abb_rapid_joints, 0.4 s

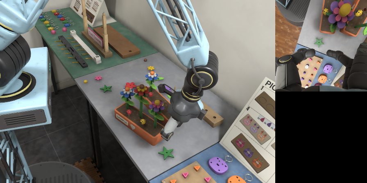R joints 25 33 4 117 7 41 -65, 563 -171 131, -12 17 -98, 79 61 1, 33, tips 0 -29 158, 30 122 160, 0 27 160, -30 125 157. Torso joints 498. Camera 276 -736 794, 21 75 -63, 97 -25 2
MoveAbsJ [25.2,33.4,3.9,116.5,6.5,40.6,-64.7], vmax, fine, tool0;
g_MoveTo 32.8;
Set_thumb [0.0,-29.5,157.8];
Set_index [30.3,121.6,159.8];
Set_middle [0.0,26.6,160.3];
Set_ring [-30.3,124.7,156.9];
Set_torso [497.6];

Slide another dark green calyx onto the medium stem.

MoveAbsJ [25.6,40.8,4.3,117.8,6.2,32.3,-65.7], vmax, fine, tool0;
g_MoveTo 32.4;
Set_thumb [0.0,-29.3,157.8];
Set_index [30.3,124.9,156.5];
Set_middle [0.0,26.8,160.2];
Set_ring [-30.3,124.3,157.2];
